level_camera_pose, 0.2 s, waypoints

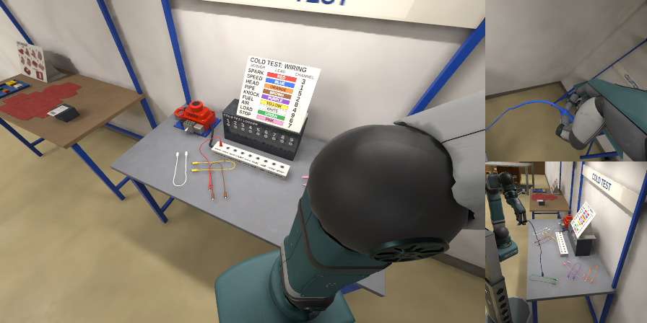R 566 208 91, 7 100 -1, 100 -7 -1, 1, tips 17 35 105, 20 57 108, 7 45 63. Base. Head -15 49. Camera 856, 0 75 66, 100 0 0
R642552273507600499600493499001t500500500i500500500m500500500 B500500500 E500500

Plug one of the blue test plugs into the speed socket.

R643541271509600502599491494001t502513492i501486490
